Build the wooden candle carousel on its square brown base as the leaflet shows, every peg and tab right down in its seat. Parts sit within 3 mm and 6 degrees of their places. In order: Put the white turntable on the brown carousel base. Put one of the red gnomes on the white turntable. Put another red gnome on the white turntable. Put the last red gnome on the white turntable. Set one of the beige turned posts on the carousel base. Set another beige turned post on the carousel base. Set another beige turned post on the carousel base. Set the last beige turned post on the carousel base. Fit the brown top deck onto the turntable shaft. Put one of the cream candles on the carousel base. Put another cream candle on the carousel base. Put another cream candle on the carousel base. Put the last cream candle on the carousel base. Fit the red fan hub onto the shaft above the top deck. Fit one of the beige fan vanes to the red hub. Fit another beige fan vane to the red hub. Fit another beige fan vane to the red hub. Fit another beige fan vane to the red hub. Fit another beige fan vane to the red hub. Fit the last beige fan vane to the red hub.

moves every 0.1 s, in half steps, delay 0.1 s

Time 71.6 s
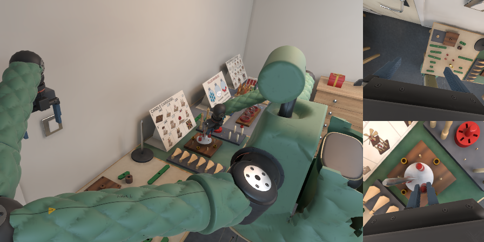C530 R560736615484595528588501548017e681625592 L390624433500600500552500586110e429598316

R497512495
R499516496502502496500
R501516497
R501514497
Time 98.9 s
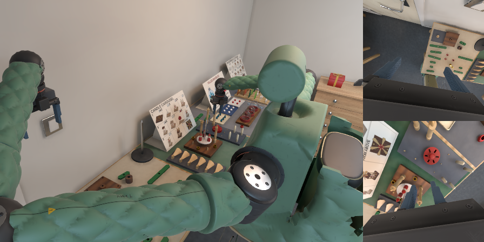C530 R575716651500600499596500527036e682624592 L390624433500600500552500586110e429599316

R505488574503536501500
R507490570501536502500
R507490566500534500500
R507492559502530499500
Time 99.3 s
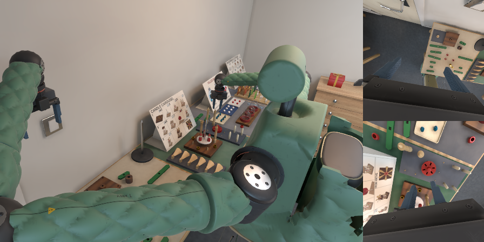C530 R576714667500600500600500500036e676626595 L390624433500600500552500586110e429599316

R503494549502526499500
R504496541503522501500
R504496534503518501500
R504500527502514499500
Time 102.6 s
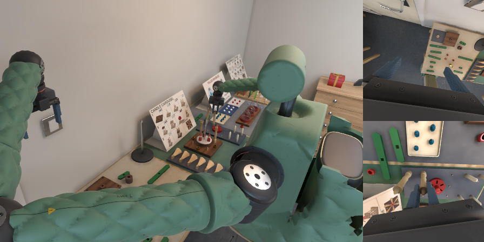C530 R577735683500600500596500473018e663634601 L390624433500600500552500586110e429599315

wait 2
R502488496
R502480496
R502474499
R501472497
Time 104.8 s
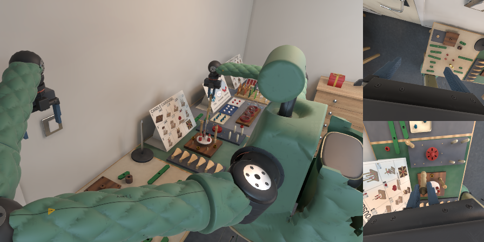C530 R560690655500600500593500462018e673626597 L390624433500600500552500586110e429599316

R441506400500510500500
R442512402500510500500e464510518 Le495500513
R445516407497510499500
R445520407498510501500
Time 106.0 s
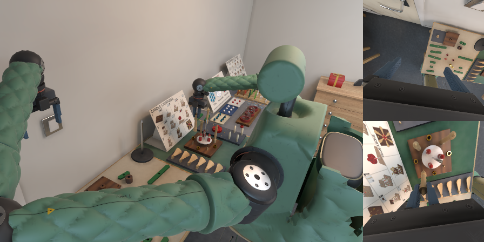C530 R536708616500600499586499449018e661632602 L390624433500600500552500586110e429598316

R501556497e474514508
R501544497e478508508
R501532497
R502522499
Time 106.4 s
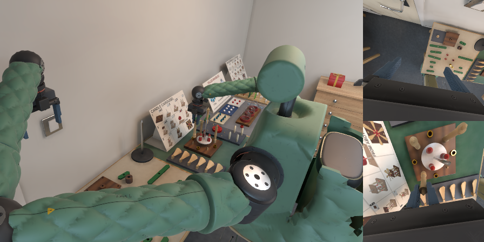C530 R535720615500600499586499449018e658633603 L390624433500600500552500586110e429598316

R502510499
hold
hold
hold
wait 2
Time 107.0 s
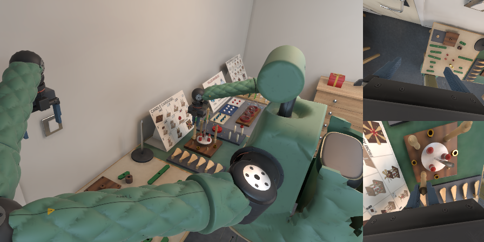C530 R536722615500600499586500449018e658634603 L390624433500600500552500586110e429599316

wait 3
R496504491
R490514485
R491520487
R497518492
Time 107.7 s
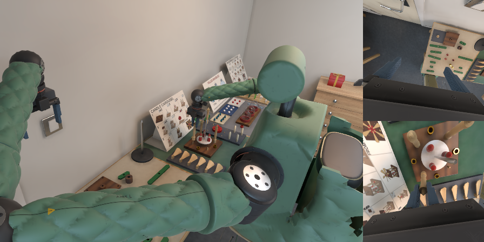C530 R534724614500600499586500449018e657635603 L390624433500600500552500586110e429599316

R502514496
R501512497
R501510497
R501512497
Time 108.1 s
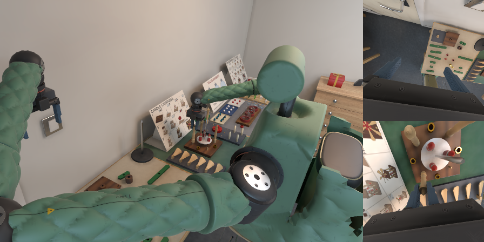C530 R534728614500600499586500449018e656636603 L390624433500600500552500586110e429599316

R501512497
R501516497
R501516497
R502514496
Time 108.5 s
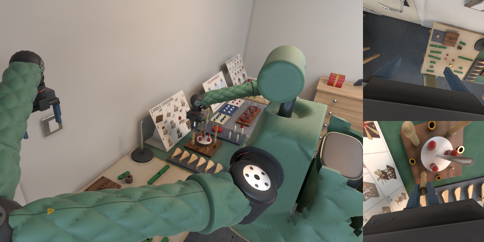C530 R534732614500600499586500449018e655637604 L390624433500600500552500586110e429599316

R502506499
hold
hold
R501500497502502499500
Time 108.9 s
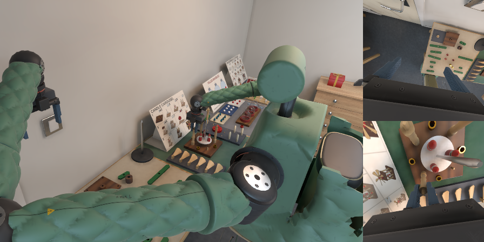C530 R534733614500600499586500449018e654638604 L390624433500600500552500586110e429598316

hold
hold
R502500499500500500514
hold
hold
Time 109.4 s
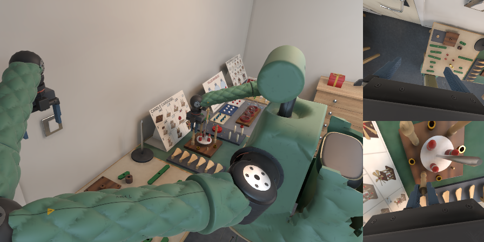C530 R534733614500600499586499449018e654638604 L390624433500600500552500586110e429599316

hold
hold
hold
hold
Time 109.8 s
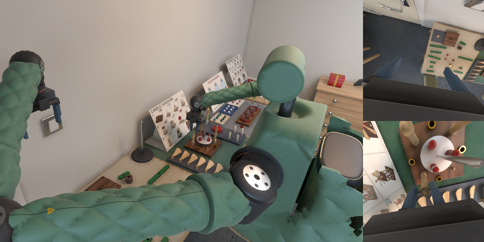C530 R534734614500600499586499449032e654638604 L390624433500600500552500586110e429599316

hold
R501494497
R501478497
R501458497
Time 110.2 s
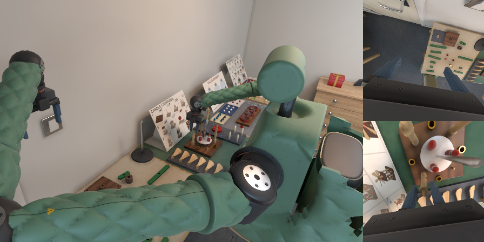C530 R534733614500600499586499449032e654638604 L390624433500600500552500586110e429599316

R501442497
R504440499500500500504
R509442516
R516446537
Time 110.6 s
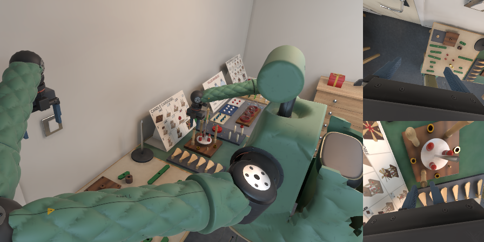C530 R534724614500600500586500449032e656635603 L390624433500600500552500586110e429599316

R527452567
R539462588
R543470601
R544474606
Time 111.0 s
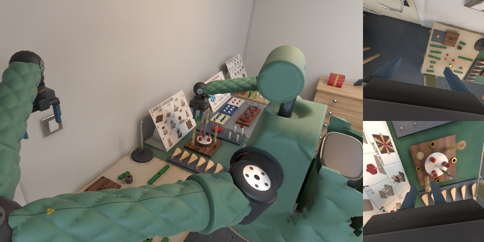C530 R540714629500600499586499449036e662632601 L390624433500600500552500586110e429599316

R544478606
R544480606503500501500
R544486606
R544488606e480500509
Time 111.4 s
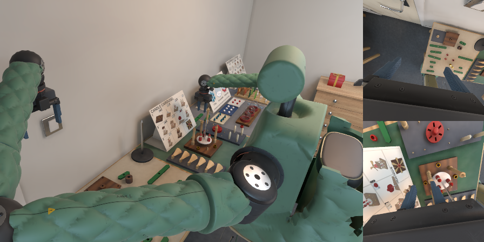C530 R548711649500600499586500449036e663631601 L390624433500600500552500586110e429599316

R543490604
R542492602
R537498589
R534500581
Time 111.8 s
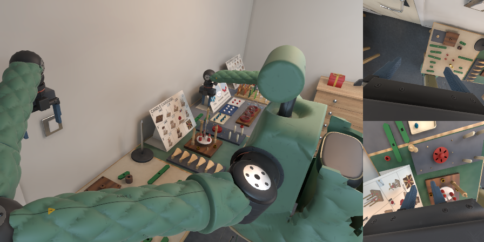C530 R557710671500600499586500449036e661631602 L390624433500600500552500586110e429599316

R528504568
R523508555
R518512544
R514516531
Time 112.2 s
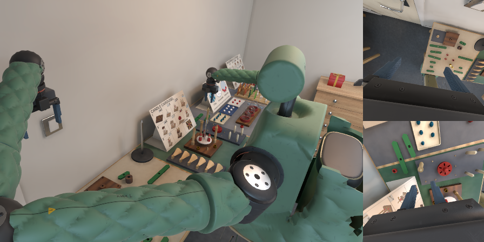C530 R563711686500600499586500449036e657633603 L390624433500600500552500586110e429599315

R509526516502498499500
R504532502
R501530497
R502520499
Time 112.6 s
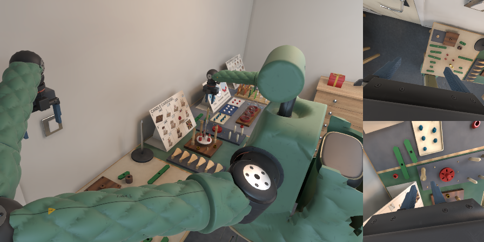C530 R565717691500600500586500449036e654635604 L390624433500600500552500586110e429599315

R501510497
hold
hold
hold
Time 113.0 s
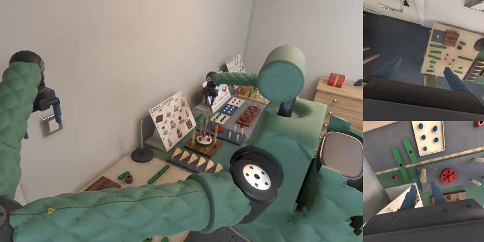C530 R565720691500600500586500449036e654635604 L390624433500600500552500586110e429599315

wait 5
R503512498
R503528498
R502538499
R499538498
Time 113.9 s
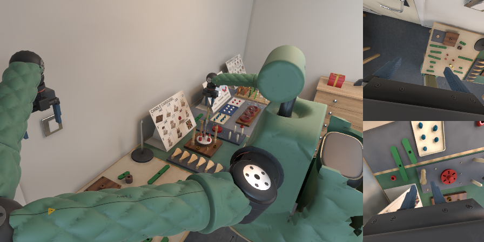C530 R565724691500600500586500449036e653636604 L390624433500600500552500586110e429599315

R501536497
R501528497e475510505
R501520497
R501512497
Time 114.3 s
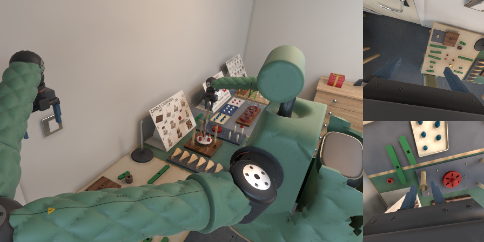C530 R565733691500600500586500449036e650638605 L390624433500600500552500586110e429599315

R502508496
hold
hold
R501494497501500502464
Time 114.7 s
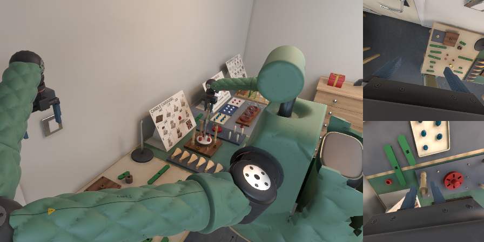C530 R565735691500600500586500449036e650639605 L390624433500600500552500586110e429599315

hold
hold
hold
hold
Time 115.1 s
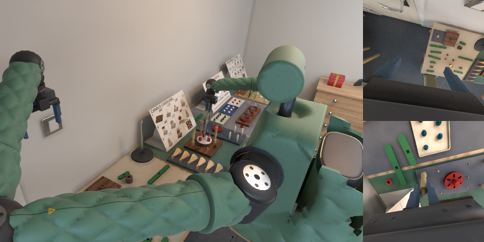C530 R565734691500600500586500449018e651639605 L390624433500600500552500586110e429599315

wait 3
R501488497
R501480497
R501474497
R502470496
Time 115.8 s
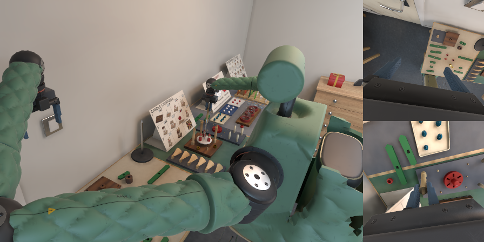C530 R565732691500600500586501449018e651638605 L390624433500600500552500586110e429599315

R504456492
R506440484500498500500
R514430456500492500500
R524428430499488498500
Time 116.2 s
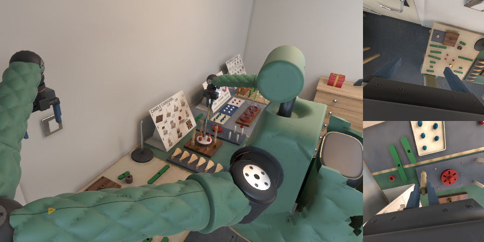C530 R566723689500600501587501450018e654636604 L390624433500600500552500586110e429599315

R531430411500484500500
R527432401498484501500
R522436395498484501500
R516442394497482499500
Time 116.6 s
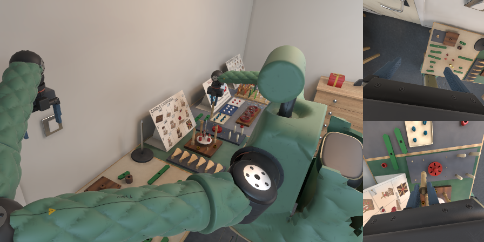C530 R571710671499600501592501460018e670629598 L391624433500600500552500586110e429599315

R511448390499482498500
R504452390498482501500
R498456385498482501500
R494460385497482499500
